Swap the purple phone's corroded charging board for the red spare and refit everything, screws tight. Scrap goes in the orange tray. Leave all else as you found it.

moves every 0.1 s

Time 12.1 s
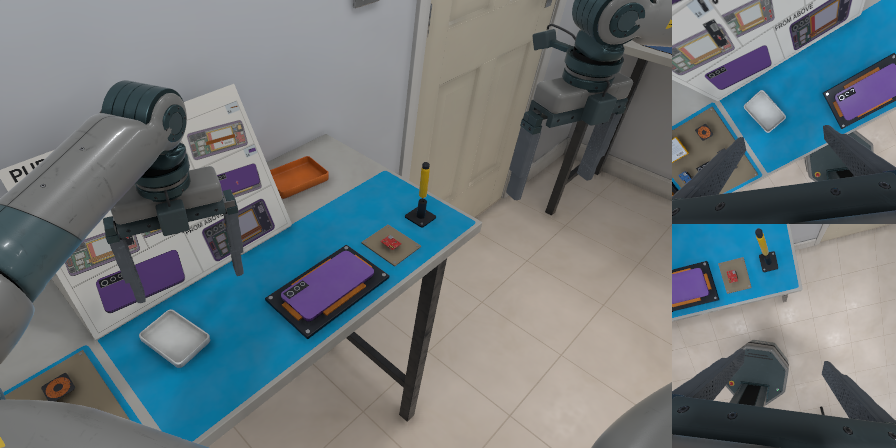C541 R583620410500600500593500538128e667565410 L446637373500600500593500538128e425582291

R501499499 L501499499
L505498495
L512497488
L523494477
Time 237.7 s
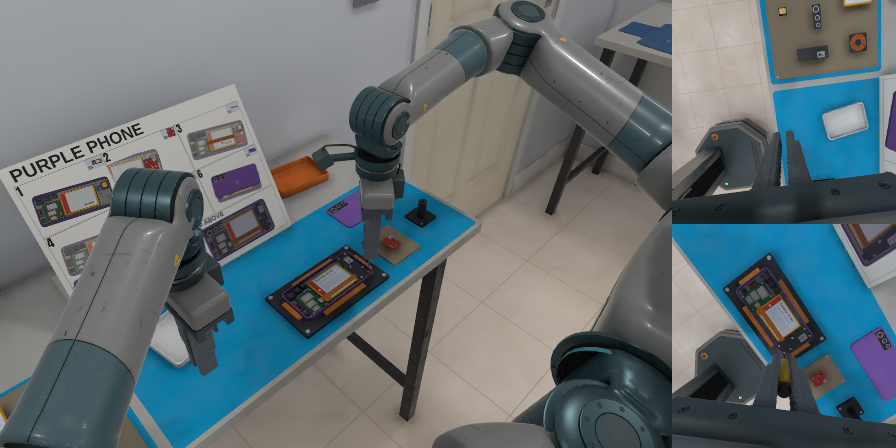C541 R514657410500600500500500600014e577582466 L455645345500600500430500571009e453600263

R502496500499536500500
R501496501500556500500e502485496
R501498500500566500500e502482494
R501499500500570500500
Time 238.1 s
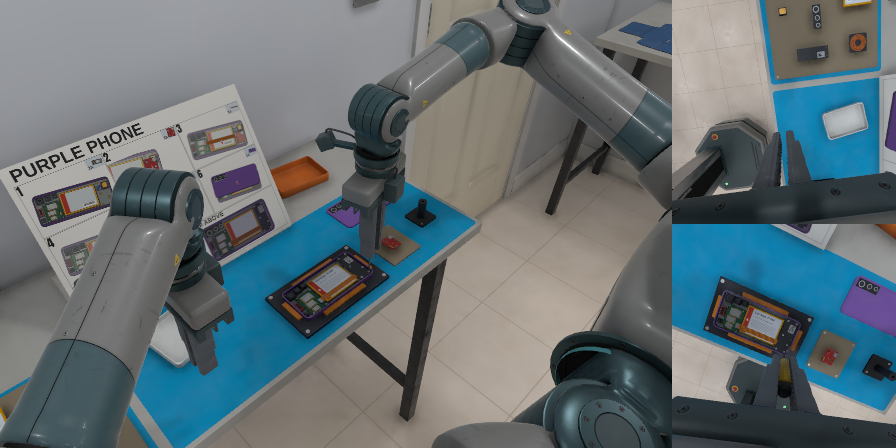C541 R514656410500600500561500579014e577578465 L455645345500600500430500571009e453600263

R501499500500572500500
R502499501500573500500e501481492
R502499501500573500500
R502499500500573501500
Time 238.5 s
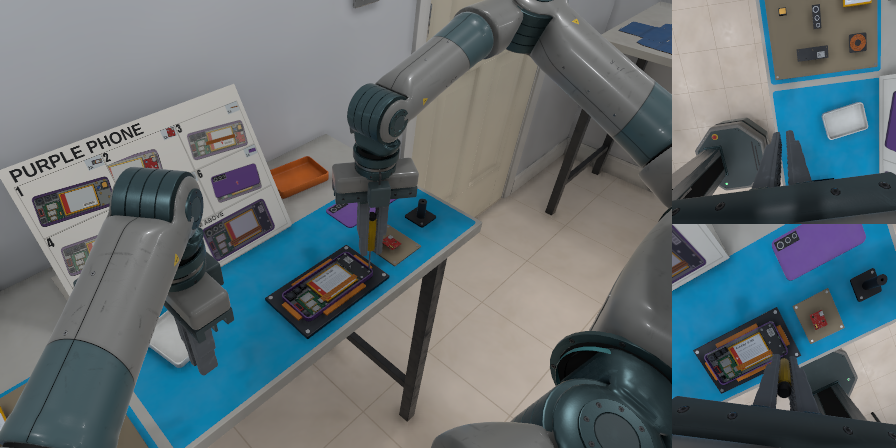C541 R514656410500600500600500503014e578571462 L455645345500600500430500571009e453600263

R501499499500573501500e501478488
R501499500500574500500
R501499500500574500500
R502499500500574500500e501476484
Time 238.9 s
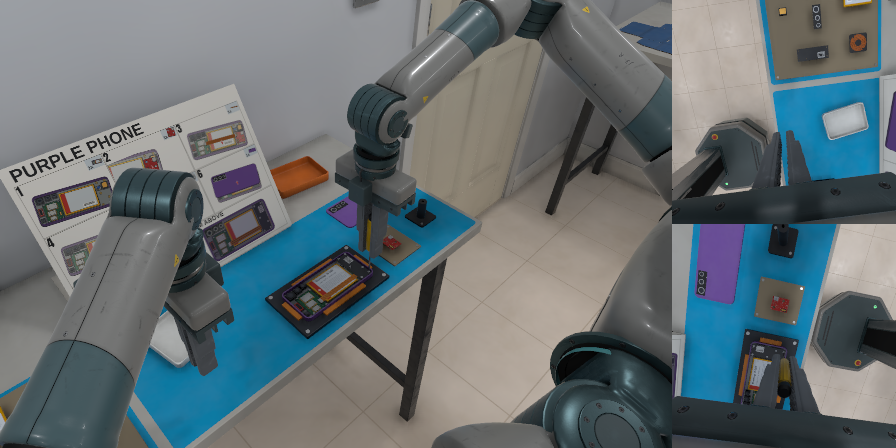C541 R513656410500600500565500424014e579563458 L455645345500600500430500571009e453600263

R502499500500573501500
R502499500500573501500
R501499500500573500500e499473477
R501499500500574500500
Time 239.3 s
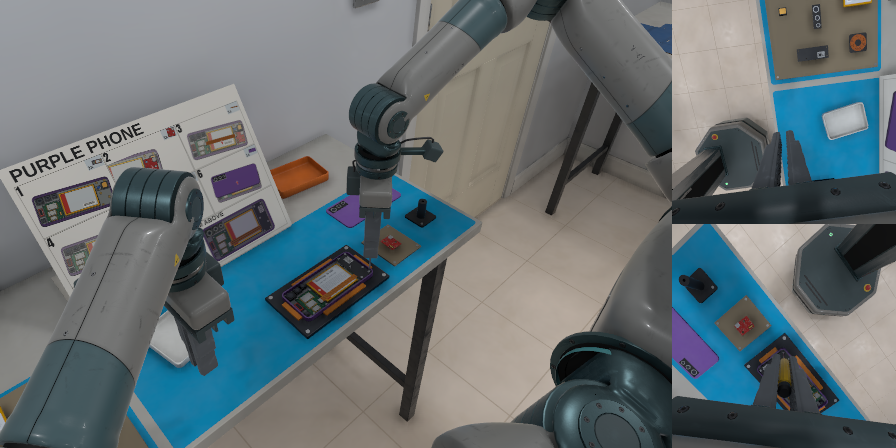C541 R514656410500600500482500402014e580553452 L455645345500600500430500571009e453600263

R501499500500574500500
R502499500500574500500
R502499500500573500500
R501499500500573500500e496474462
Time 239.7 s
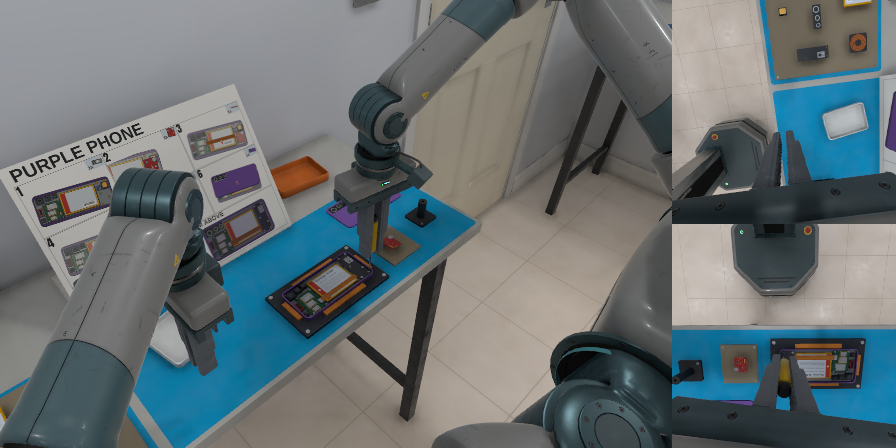C541 R514656409500600499412500452014e579543442 L455645345500600500430500571009e453600263

R501499500500573500500
R501499500500574500500
R501499500500574500500
R501500501500564500500
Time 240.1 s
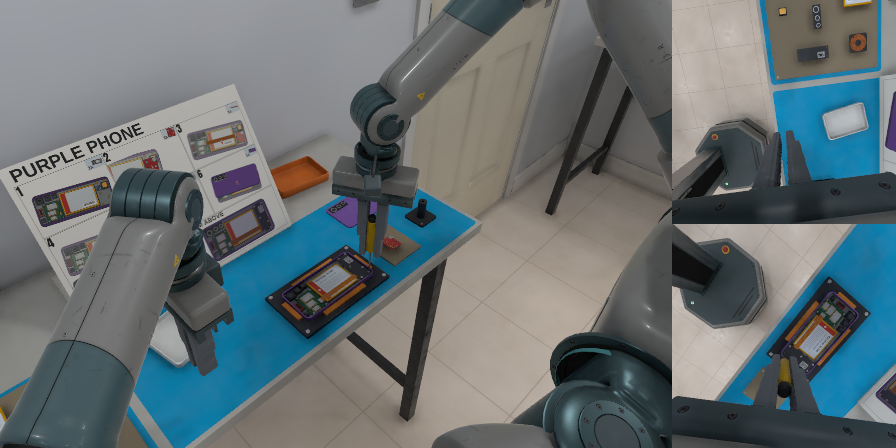C541 R514656409500600500408500539014e578534427 L455645345500600500430500571009e453600263

R501504501501541500500
R501506501500509500500
R502505500500473500500
R502505500500446500500
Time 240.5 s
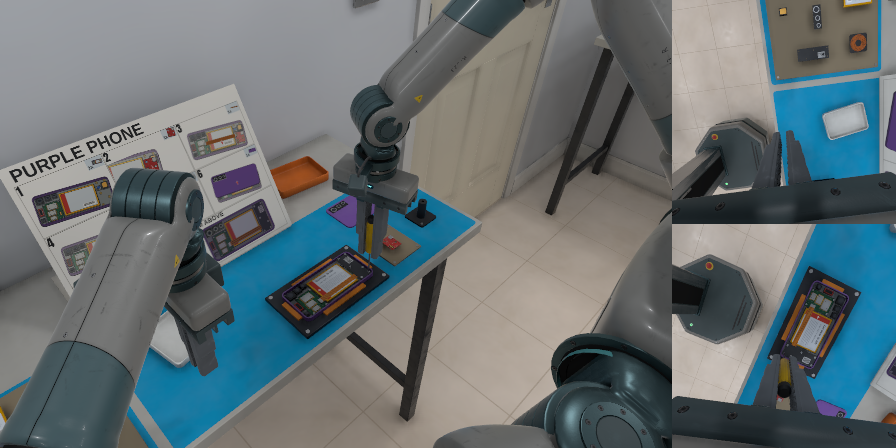C541 R514657409500600500410499543014e577533422 L455645344500600500430500571009e453600263

R502505500500431500500
R502505500500426499500
R502505501499425499500
R502505501499424499500
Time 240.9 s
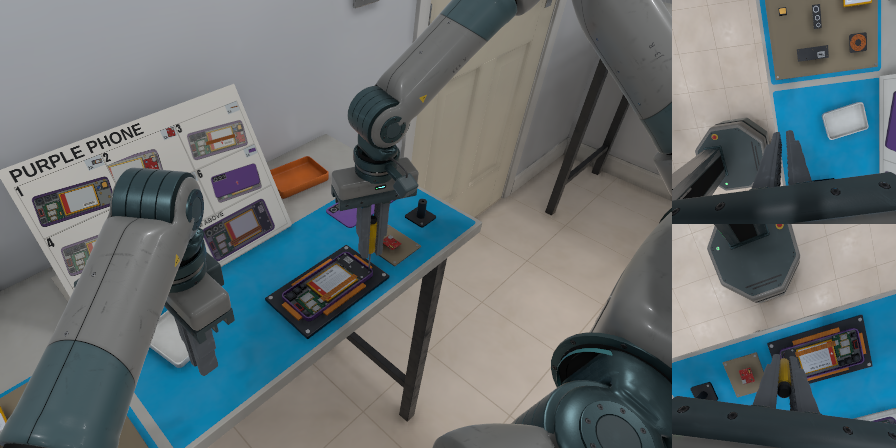C541 R514657409500600501409501459014e578540435 L455645345500600500430500571009e453600263

R502505501499424500500
R502505500499424500500
R501505500499425500500e498534533
R501505500499425500500e497534529
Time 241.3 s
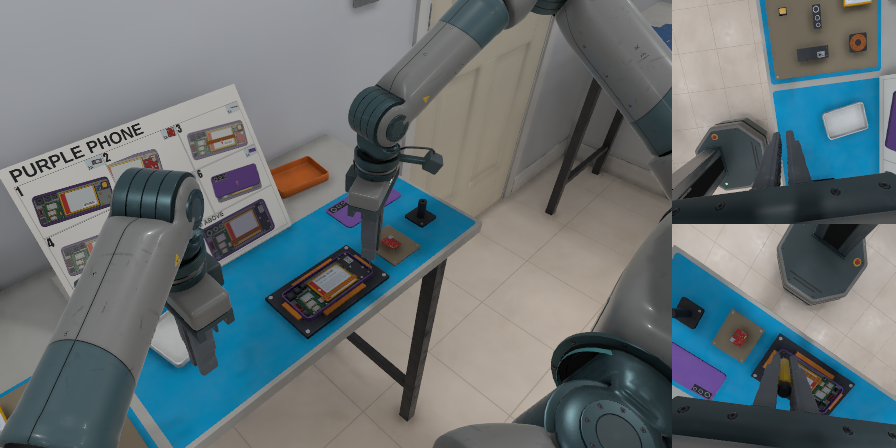C541 R514657410500600501475501403014e579550448 L455645345500600500430500571009e453600263

R501505500499425500500e498533527
R501505500499425500500e498534525
R501505501499424500500e497533522
R501505501499424500500e497533521
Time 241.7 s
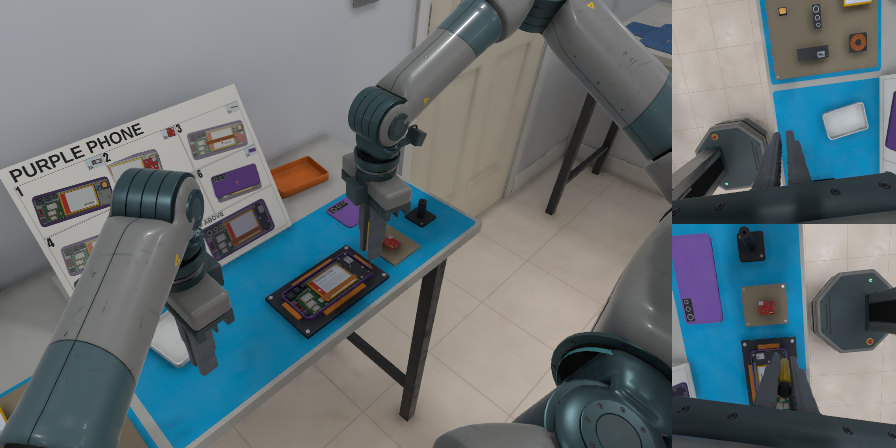C541 R514657410500600501560501420014e579559456 L455645345500600500430500571009e453600263

R501505500499425500500e497532519
R501505500499425500500e497531516
R501505500499425500500e497530514
R501505500499425500500e498529514
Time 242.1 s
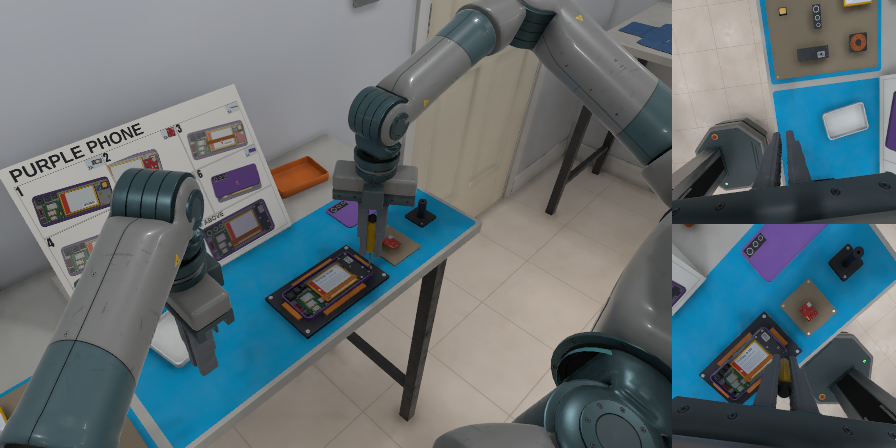C541 R514657410500600501600500497014e578568461 L455645345500600500430500571009e453600263

R501505500499426500500e497528512
R501505500499427500500e497527511
R501505500499428500500e496526509
R501505500499428500500e497525509
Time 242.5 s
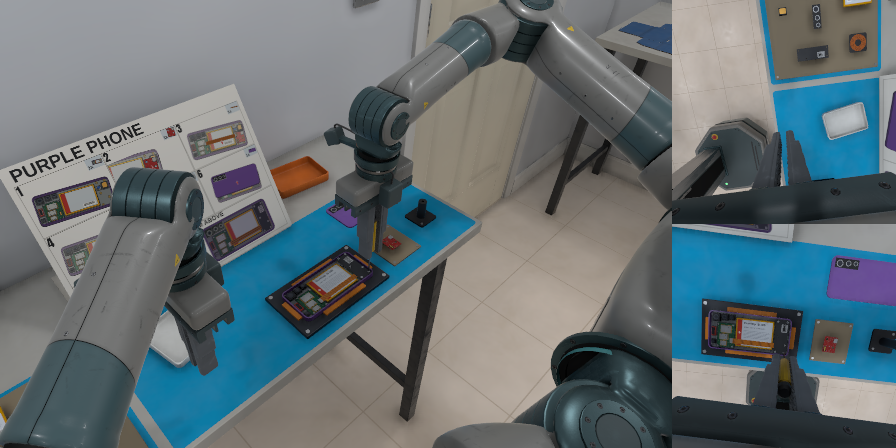C541 R514656410500600501567499574014e577575464 L455645345500600500430500571009e453600263

R501505500499428500500e497525508
R501505500499432500500e497523507
R501505500499452500500
hold
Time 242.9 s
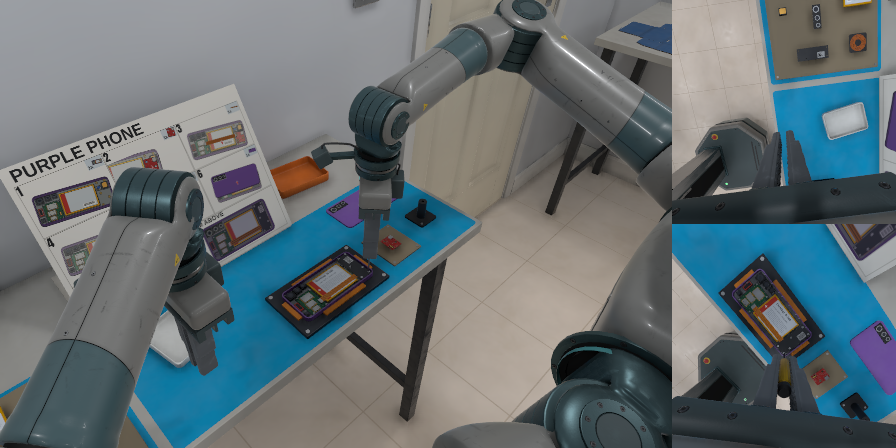C541 R514656410500600500503500600014e577581466 L455645345500600500430500571009e453600263

hold
hold
hold
R502501499
R502497499499504500500
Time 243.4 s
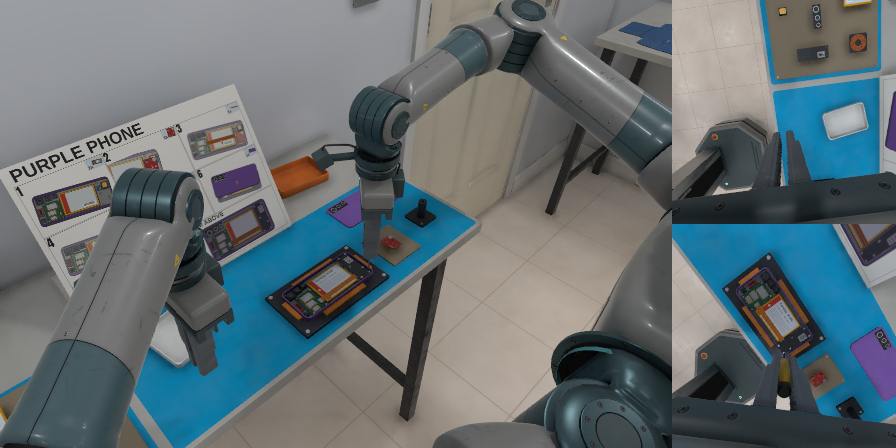C541 R514656410500600500500500600014e577581466 L455645345500600500430500571009e453600263

R502496500499524500500
R501496501500547500500
R501497501500563500500e501484494
R501498500500569500500
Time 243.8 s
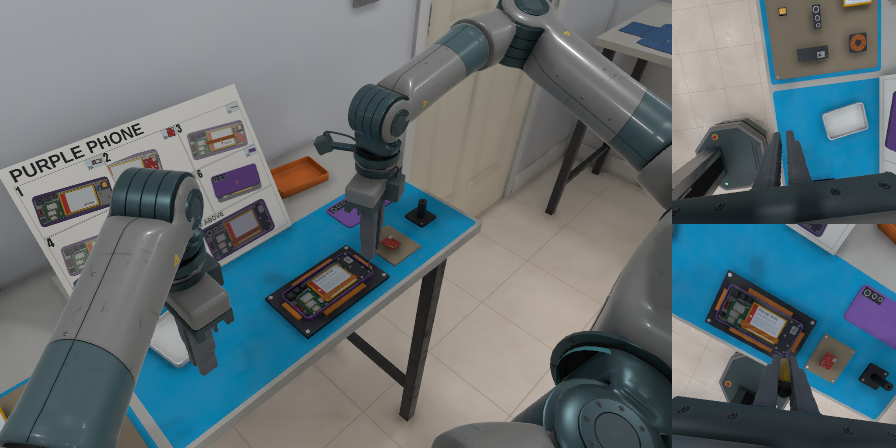C541 R514656410500600500552500585014e577578465 L455645345500600500430500571009e453600263

R501499500500571500500
R501499500500572500500e502480492
R502499500500573500500
R502499500500573501500
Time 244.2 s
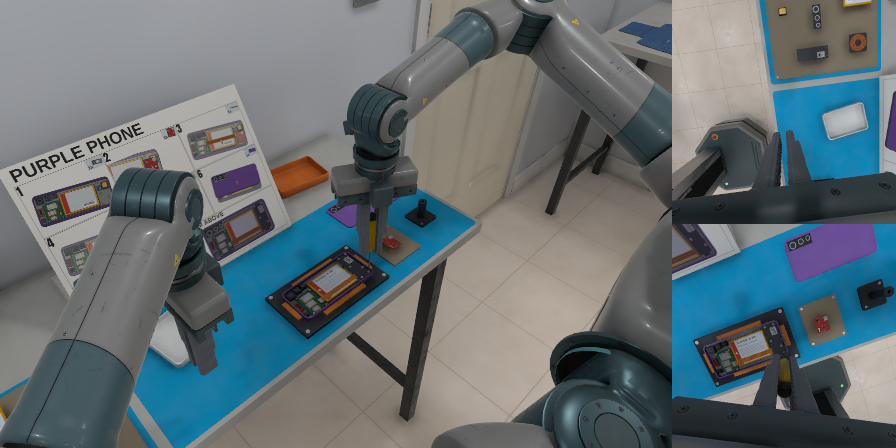C541 R514656410500600500599500514014e578571462 L455645345500600500430500571009e453600263

R502499500500573501500e502479490
R501499500500573501500
R501499500500574500500e500476485
R501499500500574500500
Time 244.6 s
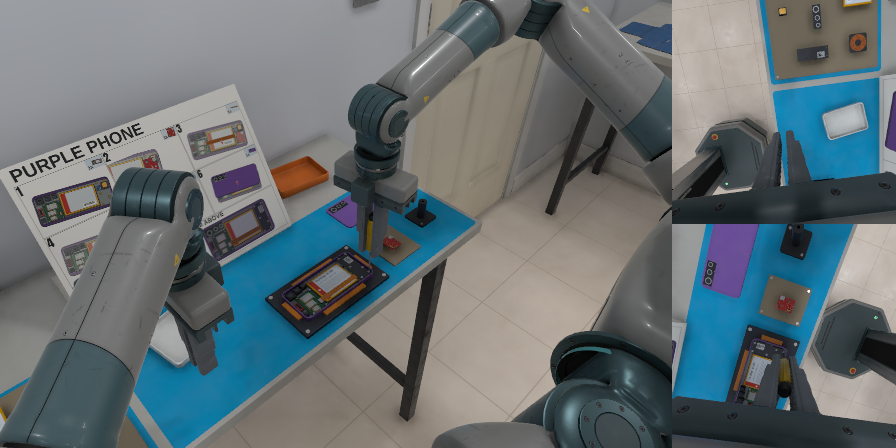C541 R514656410500600500573500432014e579563458 L455645345500600500430500571009e453600263

R501499500500574500500
R502499500500573501500e500474480
R502499500500573501500
R502499500500573500500
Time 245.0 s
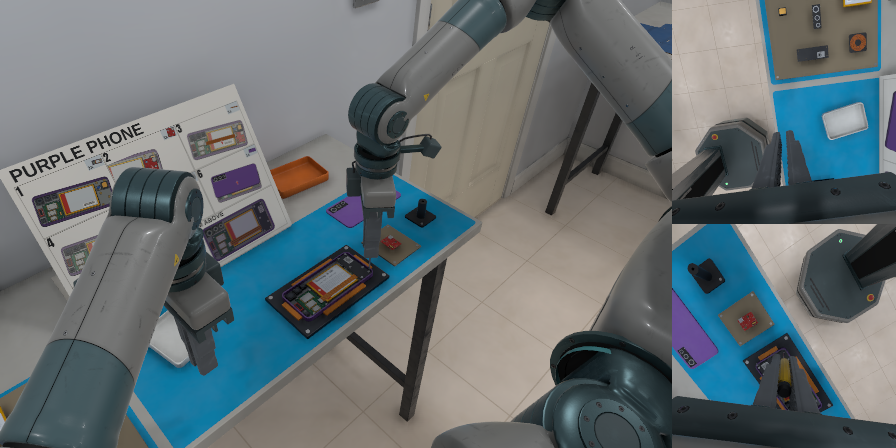C541 R514656410500600500493500400014e579553452 L455645345500600500430500571009e453600263

R501499500500574500500e498474472
R501499500500574500500
R501499500500574500500
R502499500500573500500
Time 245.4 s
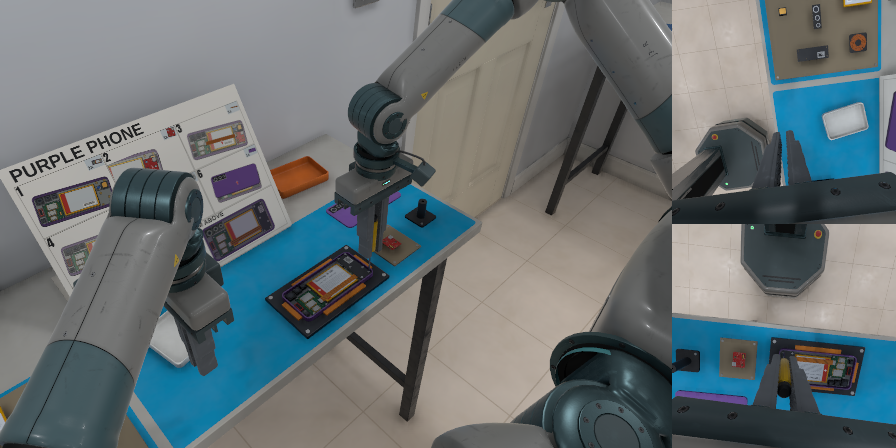C541 R514656409500600500418500443014e579544442 L455645345500600500430500571009e453600263

R502499500500573500500
R501499500500573500500e494475457
R501499500500574500500
R501499500501572500500
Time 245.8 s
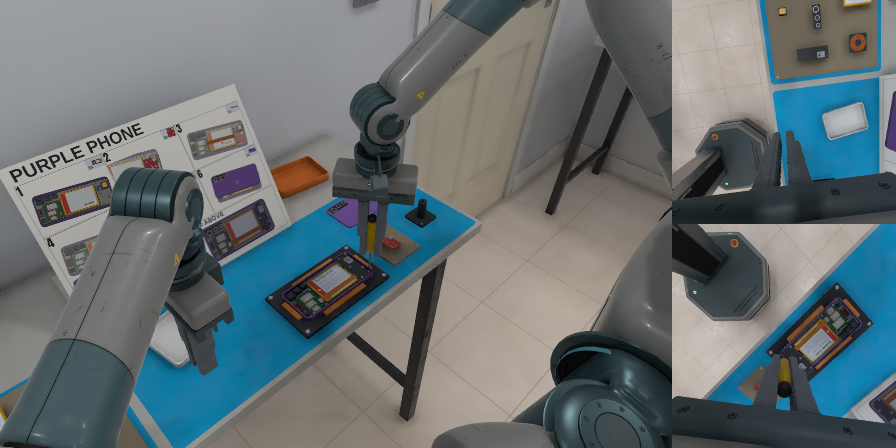C541 R514656409500600499404500528014e578535427 L455645345500600500430500571009e453600263

R501502501501553500500
R501506501
R501506501500490500500
R502505500500458500500
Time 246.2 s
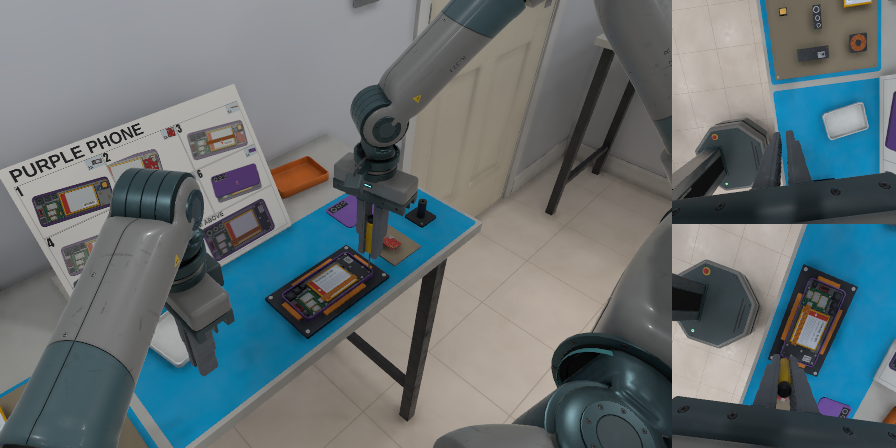C541 R514656409500600500414500551014e576532419 L455645344500600500430500571009e453600263

R502505500499436500500
R502505500499427500500
R502505500499425500500
R502505500499425500500
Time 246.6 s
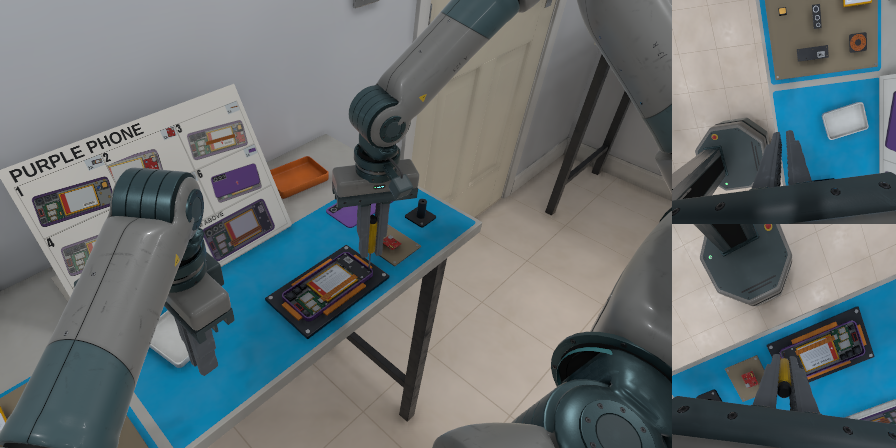C541 R514656409500600501405500469014e578538432 L455645345500600500430500571009e453600263

R501505500499425500500
R501505500499425499500
R501505500499424500500
R501505501499424500500
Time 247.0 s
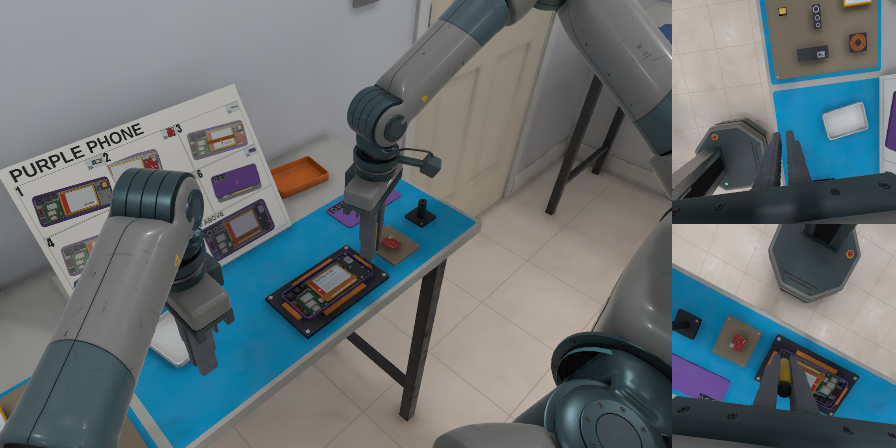C541 R514656409500600501465501406014e578548446 L455645345500600500430500571009e453600263

R502505501499424500500e499535530
R501505501499425500500e498533526
R501505500499425500500e497532523
R501505500499425500500e497532521
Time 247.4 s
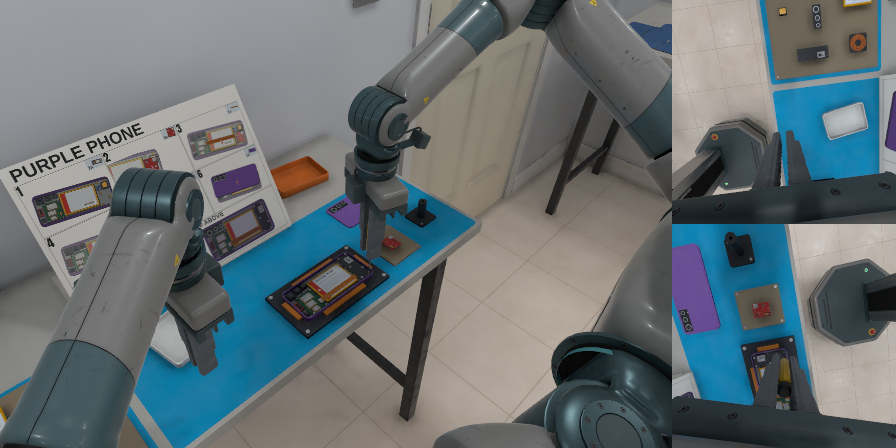C541 R514656409500600501551501414014e579558454 L455645345500600500430500571009e453600263

R501505501499425500500e497533520
R501505501499425500500e497532518
R501505501499425500500e497531516
R501505501499425500500e497529514
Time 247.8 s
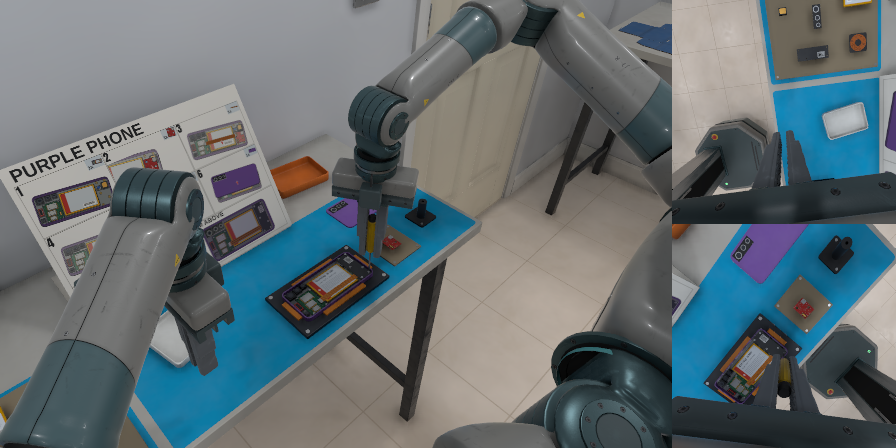C541 R514656410500600500599500486014e578566460 L455645345500600500430500571009e453600263

R501505500500425500500e496528512
R501505500500427500500e496527511
R501505500500428500500e496527510
R501505500499428500500e497525509
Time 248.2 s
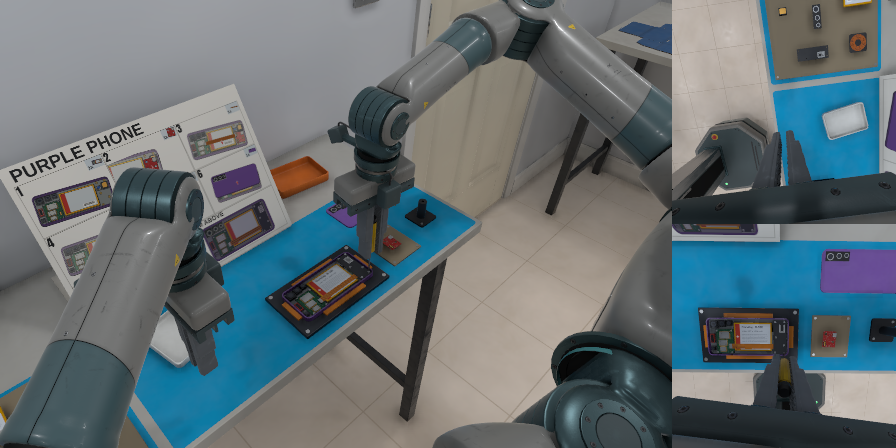C541 R514656410500600501575499567014e577574463 L455645345500600500430500571009e453600263

R501505500499428500500e497524508
R501505500499428500500e497524507
R501505500499441500500e497521506
R501505500499464500500
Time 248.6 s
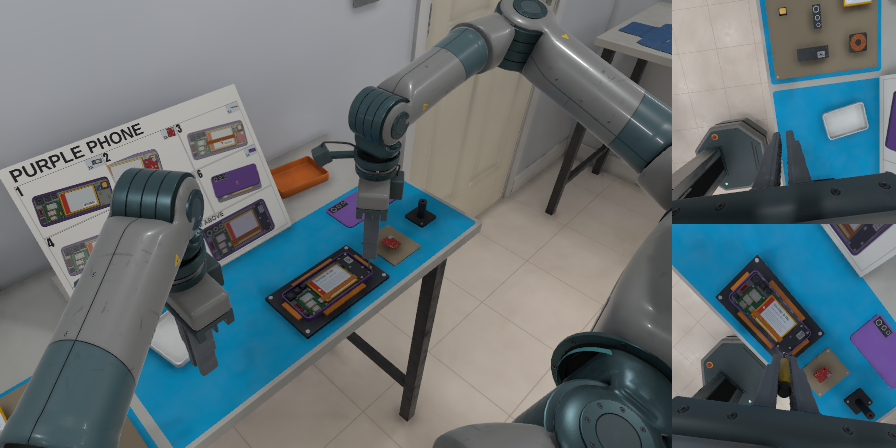C541 R514656410500600500506500600014e577580465 L455645345500600500430500571009e453600263

hold
hold
hold
hold
R501500501
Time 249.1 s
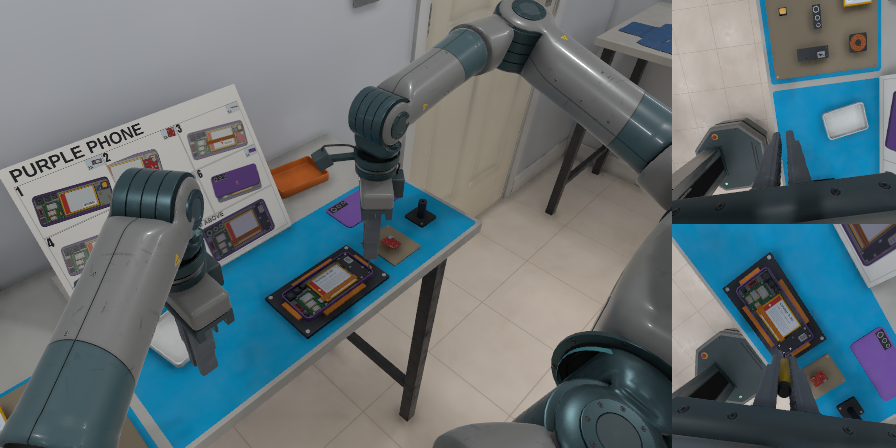C541 R514656410500600500500500600014e577581466 L455645345500600500430500571009e453600263

R501496501499503500500
R501494500500522500500
R501494500500544500500
R502496499500560500500e502482494
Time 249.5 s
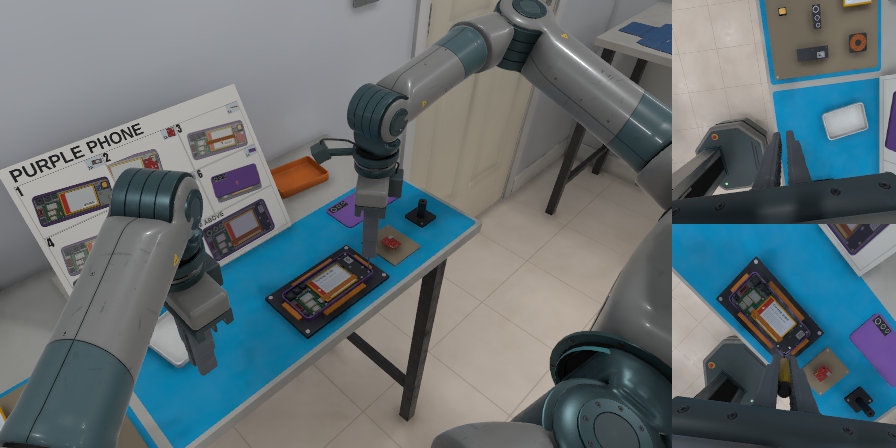C541 R513655410500600500522500598014e577579465 L455645345500600500430500571009e453600263

R501498500500566501500
R500498500500568501500
R500498499500568500500
R500498499500568500500e500481490
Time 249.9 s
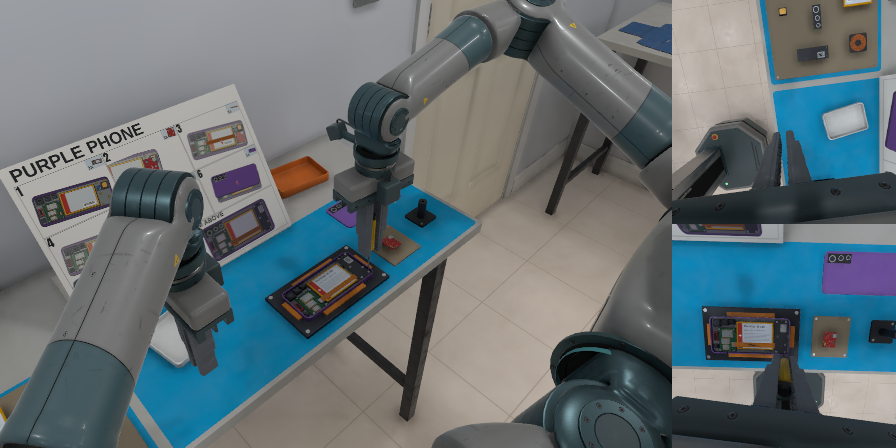C541 R513655409500600500586500551014e578573463 L455645345500600500430500571009e453600263

R500498499500568500500
R500498498500568501500
R500499498500568501500e500479487
R499499498500568501500
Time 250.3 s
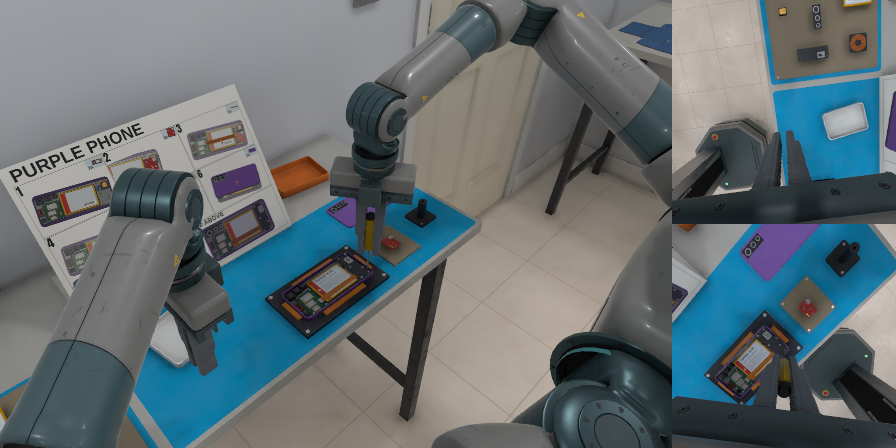C541 R513655409500600500596500472014e578565459 L455645345500600500430500571009e453600263

R499499498499568500500e499477484
R499499498499568500500
R499499498500568500500
R500499498500568500500
